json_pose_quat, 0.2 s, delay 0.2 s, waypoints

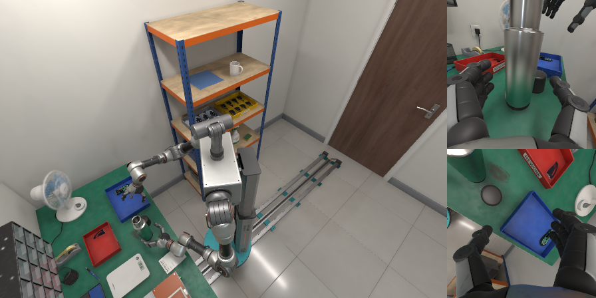R 618 -110 990, 40 11 -91, 91 -19 38, 104, tips 0 -62 145, 23 60 147, 0 60 147, -23 60 147. L 524 87 869, 83 -57 0, -57 -83 0, 101, tips 0 60 145, 23 -59 146, 0 -59 146, -23 -59 146. Base. Camera 102 701 2237, -8 -68 -72, -99 14 -2
{"right": {"position": [0.618, -0.110, 0.990], "rotation": [0.090, 0.746, 0.632, 0.191], "gripper": 0.104, "thumb": [0.000, -0.062, 0.145], "index": [0.023, 0.060, 0.147], "middle": [0.000, 0.060, 0.147], "ring": [-0.023, 0.060, 0.147]}, "left": {"position": [0.524, 0.087, 0.869], "rotation": [0.211, 0.676, -0.207, 0.675], "gripper": 0.101, "thumb": [0.000, 0.060, 0.145], "index": [0.023, -0.059, 0.146], "middle": [0.000, -0.059, 0.146], "ring": [-0.023, -0.059, 0.146]}, "base": [0.000, 0.000, 0.000]}

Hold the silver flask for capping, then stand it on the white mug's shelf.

{"right": {"position": [0.619, -0.111, 0.990], "rotation": [0.086, 0.746, 0.631, 0.195]}, "left": {"position": [0.559, 0.071, 0.865], "rotation": [0.210, 0.677, -0.208, 0.674], "gripper": 0.098, "thumb": [0.000, 0.058, 0.145], "index": [0.023, -0.056, 0.146], "middle": [0.000, -0.056, 0.146], "ring": [-0.023, -0.056, 0.146]}}
